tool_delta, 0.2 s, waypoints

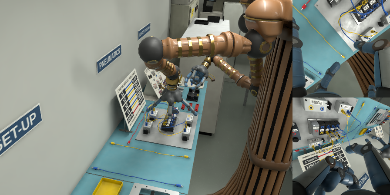R 329 775 1766, -58 63 -52, -48 -78 -41, 0, tips 0 29 136, 30 0 179, 0 -24 90, -30 0 179. L 168 815 1431, 3 100 9, 17 -10 98, 58, tips 0 60 179, 142 0 161, 0 -18 163, -146 0 157. Base. Camera 1071, 1 44 90, 100 -2 0

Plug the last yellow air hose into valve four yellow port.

R527522529500497503500t500508482i500500500m500502512r500500500 L504456521507501502487t500488500i505500496m500501500r500500500 B500500500
